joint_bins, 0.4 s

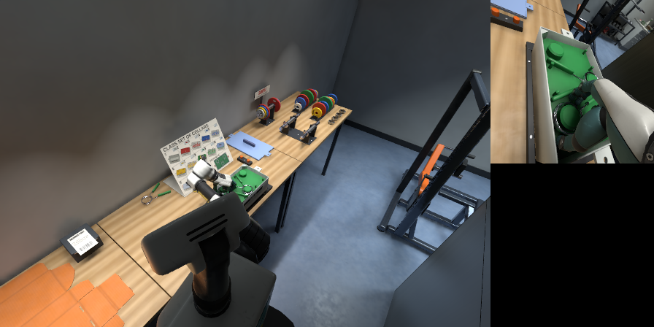R joints 27 37 53 -3 -99 112, 361 -650 100, 3 -4 -100, -70 -72 1, 68, tips 16 5 124, 24 88 126, 6 88 126, -10 41 58, -22 39 53. Torso joints 430. Base. Camera -128 153 1099, 32 -69 -65, -88 -46 5

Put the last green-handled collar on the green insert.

120 138 165 137 103 117 179 127 128 128 128 127 128 128 128 127 128 128 132 128 128 129 128 128 128 128
